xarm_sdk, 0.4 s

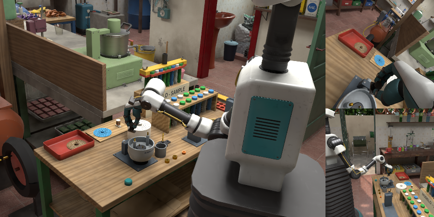R 492 -395 166, 1 -1 -100, 89 -46 1, 12, tips 15 34 124, 24 62 125, 6 59 125, -10 43 56, -22 42 51. Base. Camera 45 845 881, 22 -87 -43, -96 -27 6
arm.set_servo_cartesian([491.6, -395.0, 166.0, 179.3, 0.2, 62.5])
arm.set_gripper_position(105)
arm.move_thumb(14.7, 33.5, 123.8)
arm.move_index(24.3, 61.6, 125.5)
arm.move_middle(6.0, 59.2, 125.0)
arm.move_ring(-10.3, 43.1, 56.0)
arm.move_little(-21.9, 42.0, 51.0)
base.move(0.0, 0.0, 0.0)

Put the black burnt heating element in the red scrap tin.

arm.set_servo_cartesian([489.9, -394.3, 166.6, 179.1, 0.1, 62.4])
arm.set_gripper_position(3)
arm.move_thumb(18.8, 66.2, 108.0)
arm.move_index(20.7, 42.8, 117.6)
arm.move_middle(5.3, 45.2, 117.7)
arm.move_ring(-10.6, 42.6, 55.6)
arm.move_little(-21.5, 41.7, 51.4)
base.move(2.3, -1.5, 0.4)
